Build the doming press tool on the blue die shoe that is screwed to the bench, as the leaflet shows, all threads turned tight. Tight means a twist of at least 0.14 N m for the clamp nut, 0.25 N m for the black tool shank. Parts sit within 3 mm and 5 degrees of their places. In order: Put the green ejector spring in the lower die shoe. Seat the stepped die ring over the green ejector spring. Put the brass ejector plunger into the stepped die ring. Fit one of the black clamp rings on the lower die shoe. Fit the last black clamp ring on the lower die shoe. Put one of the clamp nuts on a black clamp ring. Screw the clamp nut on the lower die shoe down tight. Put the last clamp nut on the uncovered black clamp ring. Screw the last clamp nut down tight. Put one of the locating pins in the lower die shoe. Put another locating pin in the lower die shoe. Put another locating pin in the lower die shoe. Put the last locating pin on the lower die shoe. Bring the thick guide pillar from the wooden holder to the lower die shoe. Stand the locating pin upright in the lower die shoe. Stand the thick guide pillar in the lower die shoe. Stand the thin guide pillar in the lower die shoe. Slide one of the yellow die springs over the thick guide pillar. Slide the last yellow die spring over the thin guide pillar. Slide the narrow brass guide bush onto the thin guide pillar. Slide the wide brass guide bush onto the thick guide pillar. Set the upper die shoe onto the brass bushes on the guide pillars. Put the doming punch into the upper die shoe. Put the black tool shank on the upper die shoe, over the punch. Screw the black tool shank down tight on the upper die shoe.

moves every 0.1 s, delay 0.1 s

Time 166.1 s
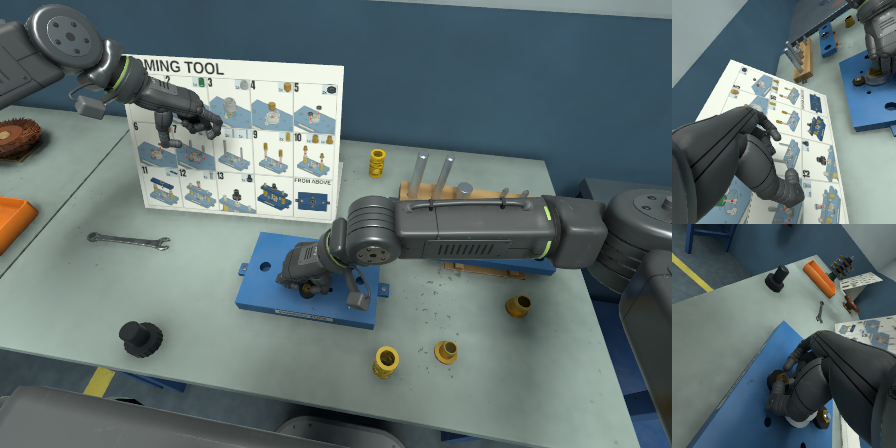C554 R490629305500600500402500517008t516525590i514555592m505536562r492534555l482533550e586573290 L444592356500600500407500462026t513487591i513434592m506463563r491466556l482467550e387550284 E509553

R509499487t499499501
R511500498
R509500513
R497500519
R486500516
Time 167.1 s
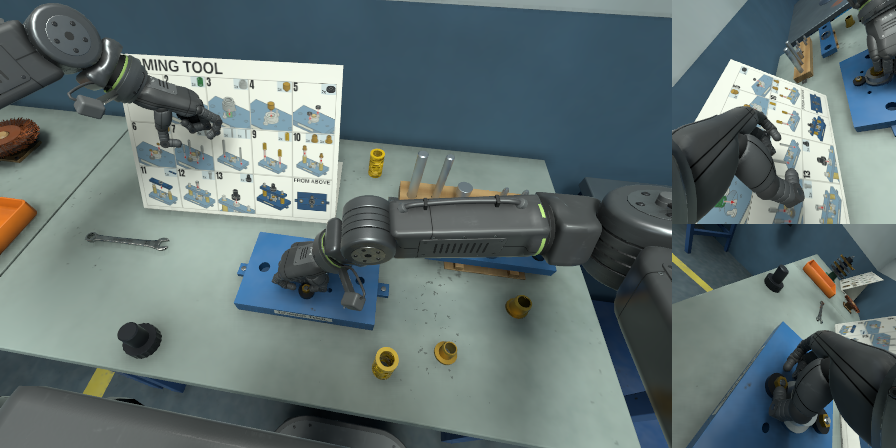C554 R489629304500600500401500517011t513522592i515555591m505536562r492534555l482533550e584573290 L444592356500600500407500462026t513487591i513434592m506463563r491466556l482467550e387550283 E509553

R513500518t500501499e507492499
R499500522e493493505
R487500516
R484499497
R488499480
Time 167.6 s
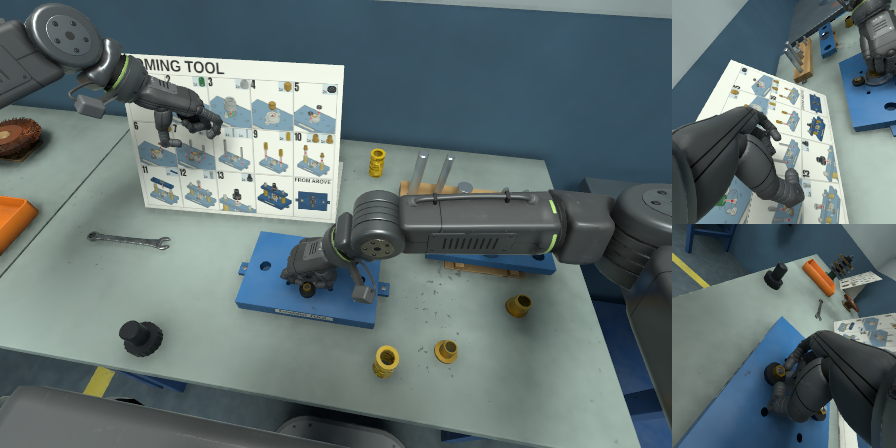C554 R492629308500600500401500517009t514524590i514555592m505536562r492534555l482533550e586571290 L444592356500600500407500462026t513487591i513434592m506463563r491466556l482467550e387550284 E509553

R503499476
R514499480t505501500
R517499500t505502499
R513499518t501501500
R499500522
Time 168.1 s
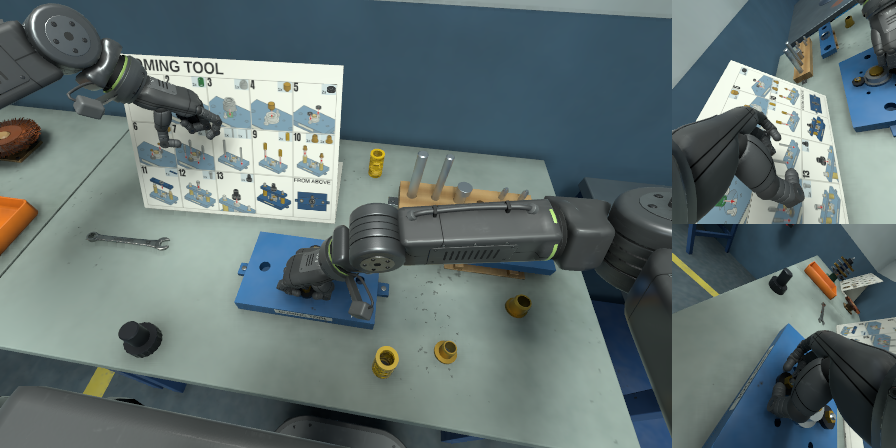C554 R492629303500600500401500517009t515524591i515555591m505536562r492534555l482533550e588572290 L444591356500600500407500462026t513487591i513434592m506463563r491466556l482467550e387550284 E509553

R487500517t499500500i500499500
R483500497i500498500
R488499479e491502503
R503499475e505499498
R514499480
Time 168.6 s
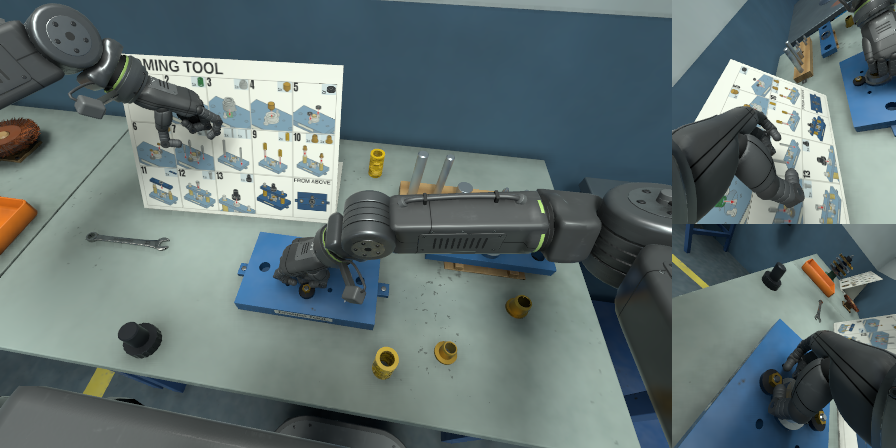C554 R489629306500600500402500517011t510522591i514555592m505536562r492534555l482533550e584572290 L444592356500600500407500462026t513487591i513434592m506463563r491466556l482467550e387550283 E509553

R517499501t504503499
R513500518t501501500
R499500522
R487500516
R483500496
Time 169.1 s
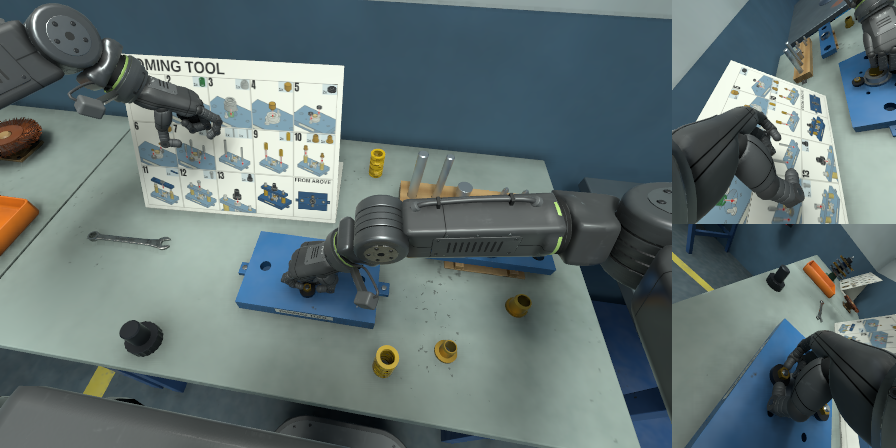C554 R493629307500600500401500517010t515524591i514557593m505536562r492534555l482533550e588571290 L444591356500600500407500462026t513487591i513434592m506463563r491466556l482467550e387550284 E509553

R488499479i500499499
R503499475
R514499481t504502499
R517499501t504503498
R513500518t501501499
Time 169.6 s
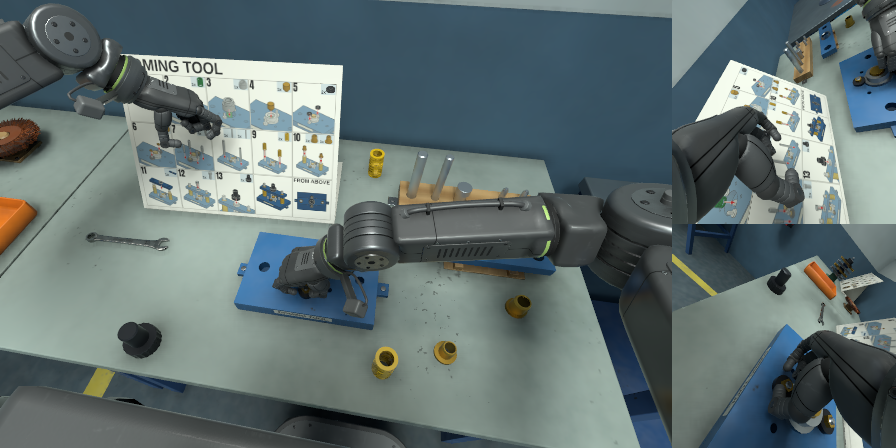C554 R490629302500600500401500517009t514523591i515554591m505536562r492534555l482533550e586572290 L444591356500600500407500462026t513487591i513434592m506463563r491466556l482467550e387550283 E509553

R499500522
R487500517e483497508
R484500497e484500507
R488499479e491502503
R503499475e506502497
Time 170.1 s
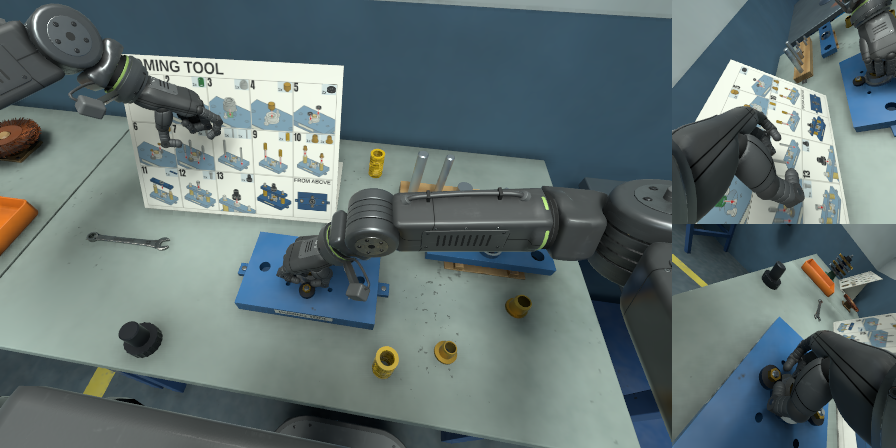C554 R490629308500600499401500517009t515524590i515555591m505536562r492534555l482533550e584571291 L444592356500600500407500462026t513487591i513434592m506463563r491466556l482467550e387550283 E509553

R514499480t504501500
R517500500t504502499
R513500518
R499500522
R487500517
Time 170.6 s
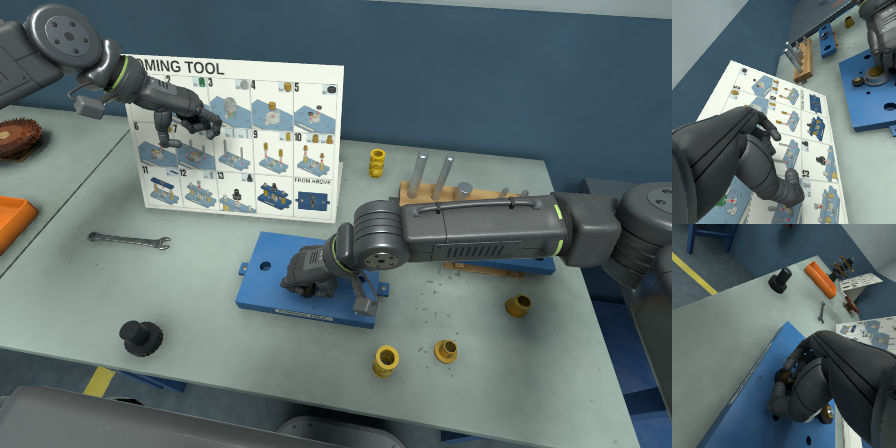C554 R493629304500600500401500517009t515524590i515556592m505536562r492534555l482533550e588570290 L444591356500600500407500462026t513487591i513434592m506463563r491466556l482467550e387550284 E509553

R483500496t499500500
R488499479
R502498475
R514499480t505501500
R517500500t505502499e514495495
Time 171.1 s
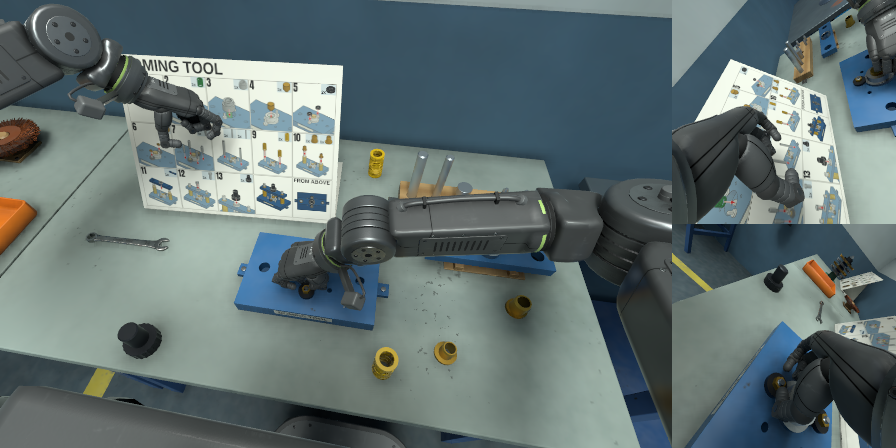C554 R489629304500600500401500517011t511522591i515555591m505536562r492534555l482533550e584571290 L444592355500600500407500462026t513487591i513434592m506463563r491466556l482467550e387550283 E509553

R514500518e507491499
R499500522t500501500
R487500517t499500500i500499500
R483500496i500498500
R488499479
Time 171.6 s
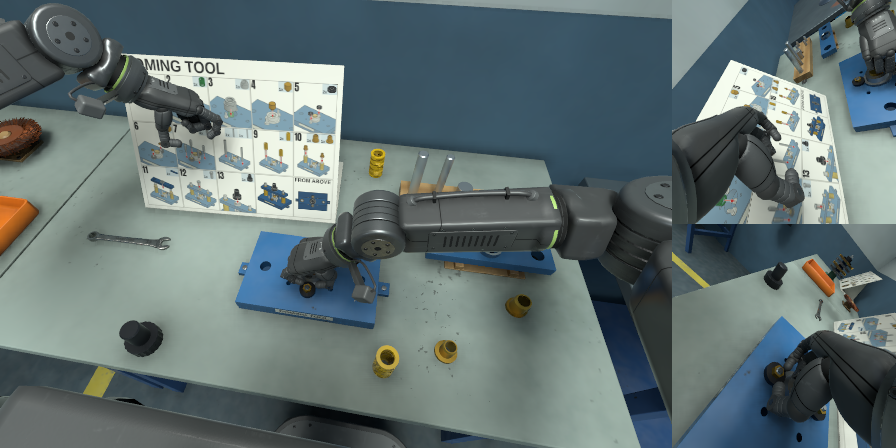C554 R492629308500600500401500517009t515524590i514555592m505536562r492534555l482533550e586569291 L444592356500600500407500462026t513487591i513434592m506463563r491466556l482467550e387550284 E509553

R503498475
R514499481t505502500
R517499501t505502499
R513500518t501501500
R499500522
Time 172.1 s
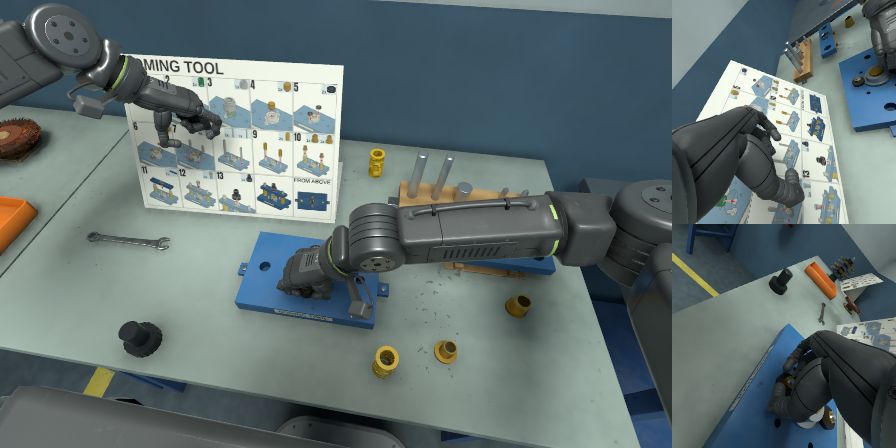C554 R492629303500600500402500517009t515524591i514555592m505536562r492534555l482533550e587570290 L444591356500600500407500462026t513487591i513434592m506463563r491466556l482467550e387550284 E509553

R488500517t499500500
R484500497
R487499481e490501504
R498498482
R506499491
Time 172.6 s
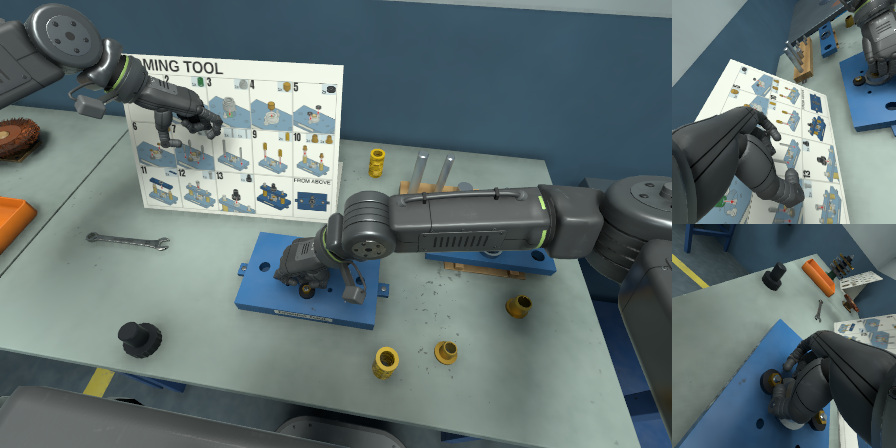C554 R489629306500600500402500517010t511522591i514555592m505536562r492534555l482533550e584570291 L444592356500600500407500462026t513487591i513434592m506463563r491466556l482467550e387550283 E509553

R507499499t506503498
R506500503
Rt500501500
hold
hold
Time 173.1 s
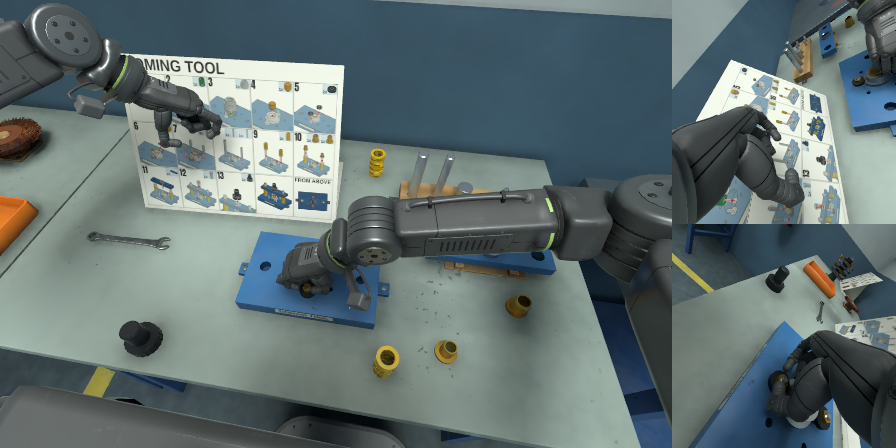C554 R491629305500600500401500517008t515524590i514555592m505536562r492534555l482533550e586569291 L444592356500600500407500462026t513487591i513434592m506463563r491466556l482467550e387550284 E509553

Rt500499500
R500500498500501500500t500504500i501495500
R500500499500504500500
R500501499500505500500i501495500
R501500499500506500500t500498500i500494500
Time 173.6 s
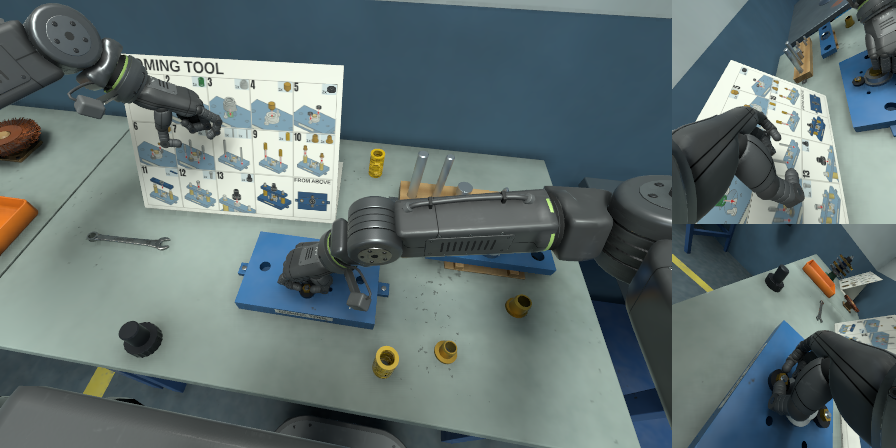C554 R491629305500600500402500518005t514527591i515551592m505536562r492534555l482533550e586569291 L444591356500600500407500462026t513487591i513434592m506463563r491466556l482467550e387550284 E509553

R501500499500508500500t500502498i500496498
R501500499500514500500t501512494i502488492m500500498r500500498l500500499
R502500499500520500500t503520488i505482485m500500497l500500498
R502500498500523500500t503522486i503480484r500500497l501500498
R501500498501525500500t504523485i502478483m500500497l501500498
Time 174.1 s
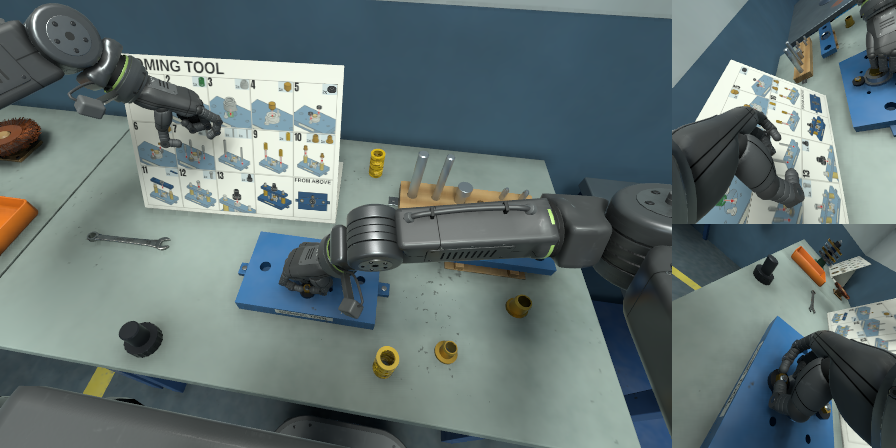C554 R491629305500600499406500533003t514527590i518549592m505536560r492534554l482533549e586572290 L444592356500600500407500462026t513487591i513434592m506463563r491466556l482467550e387550284 E509553

R502500499501525500500r500500498l501500498
R502500499501525501500m500500497r500500498l500500498
R502500500500525501500r500500498l500500498e493515497
R502500500500526501500
R502500500500526500500m500500498r500500498l500501498e488510501
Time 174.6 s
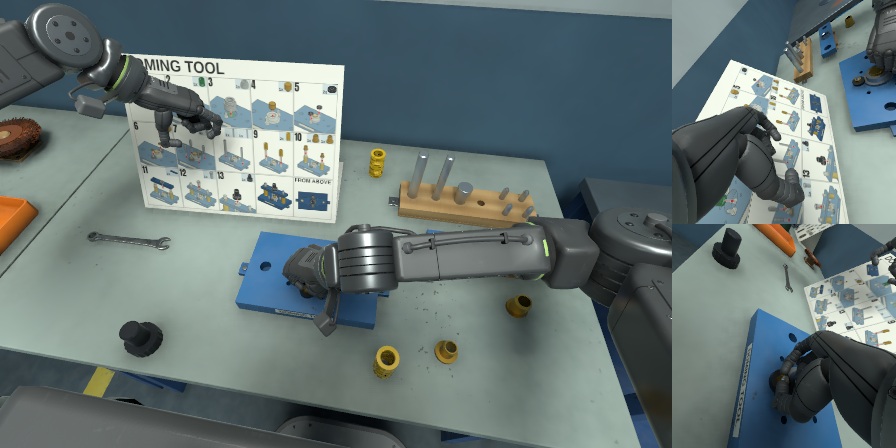C554 R491629305500600500422500562002t512528590i516549592m505536556r492534551l483533546e585579288 L444592356500600500407500462026t513487591i513434592m506463563r491466556l482467550e388550284 E509553

R503500499500522500500e489504503
hold
Rm500501498r500501499l500501499
hold
hold
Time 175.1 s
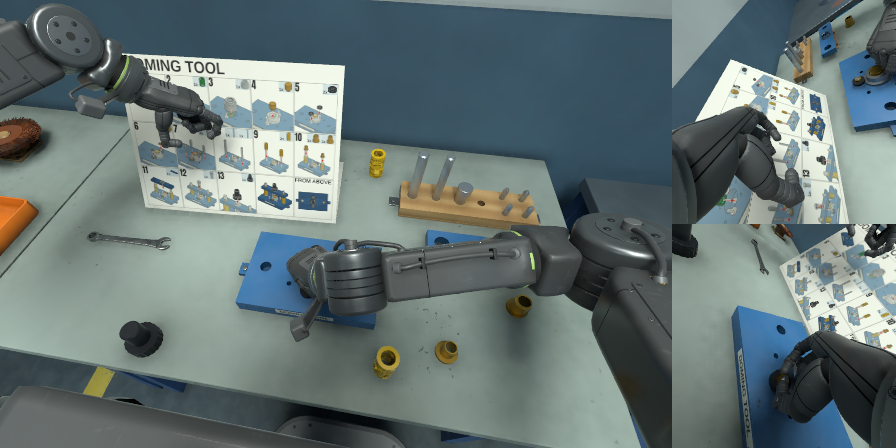C554 R491629305500600500440500580002t512528590i516549592m505537554r492534549l482534544e582581289 L444592356500600500407500462026t513487591i513434592m506463563r491466556l482467550e388550284 E509553

Rt507522485r499501499
Rt506518490i503482488
R502500499500499500500t502506497i501493497r501500500
R502500499500498500500t500499500i500501500r501499501
R502500499500497500500t500498500
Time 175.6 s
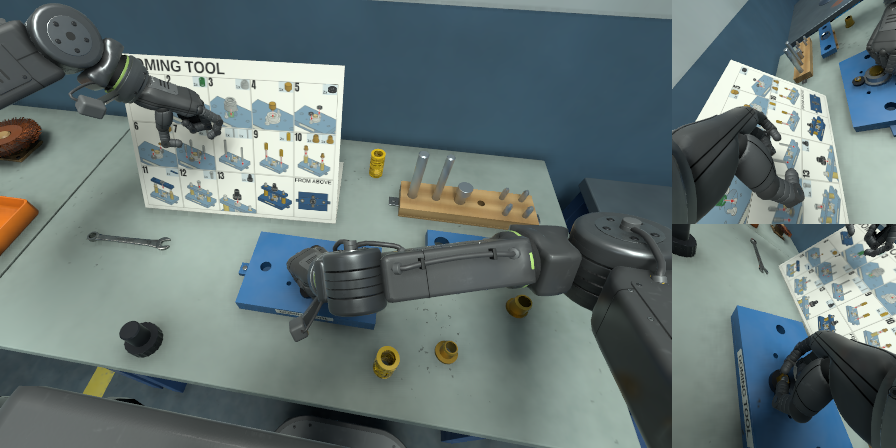C554 R491629305500600500441500580002t512528591i516549593m505537553r492535548l482535543e582581289 L444592356500600500407500462026t513487591i513434592m506463563r491466556l482467550e388550284 E509553

R502501499500494500500t499497500i499502500
R501500499500482500500t500497500i500502500
R500500499500468500500t500496500i500504499
R500500498500457500500
R500500498500452500500i500503500
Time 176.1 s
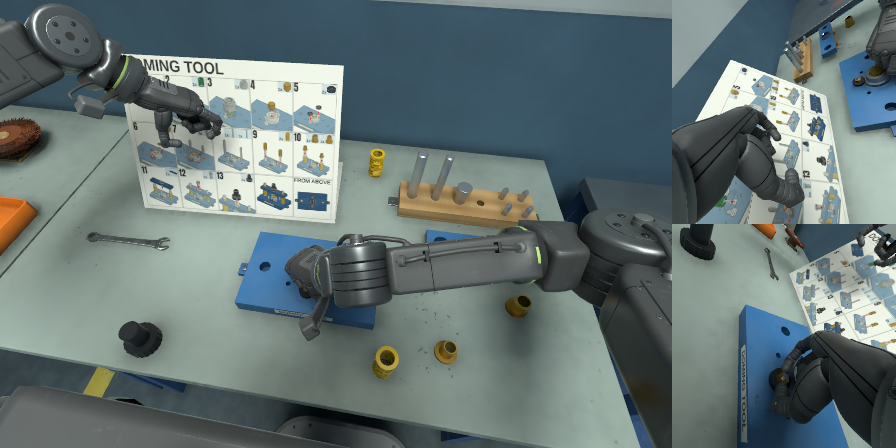C554 R491629305500600500428500570007t512525590i516552592m505537553r492534549l482535543e584579289 L444592356500600500407500462026t513487591i513434592m506463563r491466556l482467550e387550284 E509553

R500499499500451500500
R500499500500451501500
R500499501500451501500
R499499501500453502500i500501501
R499498500500466502500i500501502
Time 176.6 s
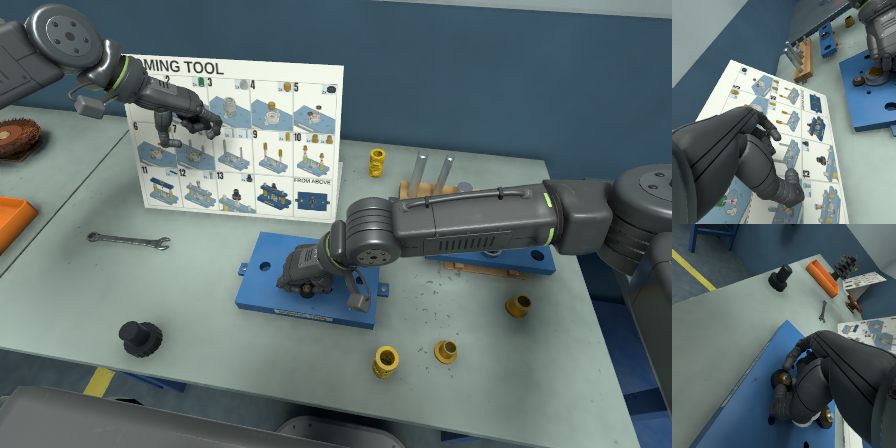C554 R491630305501600500400501510011t512523590i516555591m505537553r492534549l482535543e584566292 L444592356500600500407500462026t513487591i513434592m506463563r491466556l482467550e387550284 E509553

R499498499500480502500
R500499498
Rt501501500i499499499m500499504r499500503l500499502
Rt502502500i499498499m500500505l500499504
Rm500500506
